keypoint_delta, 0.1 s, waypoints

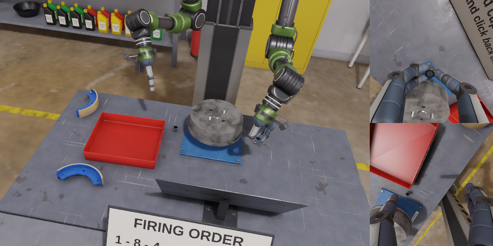R -108 762 1097, 0 100 1, -44 0 90, 126, tips 0 -75 145, 12 74 146, -12 75 147. L 316 783 800, 0 100 1, -78 0 -63, 9, tips 0 13 144, 12 -13 146, -12 -14 146. Base. Camera 1821, 5 67 74, 100 -7 0

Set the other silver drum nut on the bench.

R500500500t500500500i500500500m500500500 L508555484508500503493500493t500490496i500509497m500510496 B500501500
